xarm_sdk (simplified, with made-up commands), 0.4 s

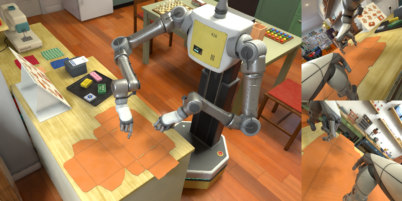R 672 -34 50, 13 -5 -99, 31 95 0, 54, tips 11 3 134, 16 99 135, 7 47 81, -11 43 71. L 510 84 39, 6 -17 -98, -90 41 -13, 26, tips 15 -21 122, 17 -80 124, 7 -47 80, -11 -43 72. Camera 1231 710 1096, -52 -53 -67, -74 68 4
right.set_servo_cartesian([671.7, -34.5, 50.3, -179.8, 7.9, 161.8])
right.set_gripper_position(444)
right.move_thumb(10.8, 2.8, 133.5)
right.move_index(15.7, 99.4, 135.1)
right.move_middle(6.6, 46.9, 80.5)
right.move_ring(-10.7, 43.3, 71.5)
left.set_servo_cartesian([510.3, 84.3, 39.0, -172.5, -7.5, -115.7])
left.set_gripper_position(215)
left.move_thumb(14.8, -21.0, 122.3)
left.move_index(16.6, -80.0, 123.6)
left.move_middle(6.6, -46.9, 80.4)
left.move_ring(-11.0, -43.4, 71.7)

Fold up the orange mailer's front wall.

right.set_servo_cartesian([671.2, -34.4, 49.0, -179.7, 7.9, 161.8])
right.set_gripper_position(442)
right.move_thumb(10.5, 2.3, 133.8)
right.move_index(15.5, 98.9, 135.2)
right.move_middle(6.6, 46.9, 80.6)
right.move_ring(-10.0, 43.3, 71.5)
left.set_servo_cartesian([511.3, 76.3, 37.1, -172.1, -7.8, -116.0])
left.set_gripper_position(218)
left.move_thumb(14.6, -20.7, 121.7)
left.move_index(16.8, -80.7, 123.4)
left.move_middle(6.6, -47.0, 80.6)
left.move_ring(-11.0, -43.3, 71.8)
